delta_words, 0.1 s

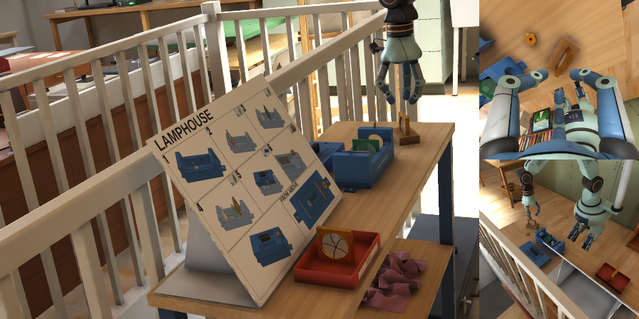R 347 408 1490, 0 100 -2, 100 1 7, 40, tips 0 -28 147, 24 14 147, -24 14 146. Base. Camera 521, -4 33 94, 99 13 0

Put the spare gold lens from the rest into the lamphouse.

R right 5 down 17 away 10 cw 1 close 1t500501500i500500500m500500499
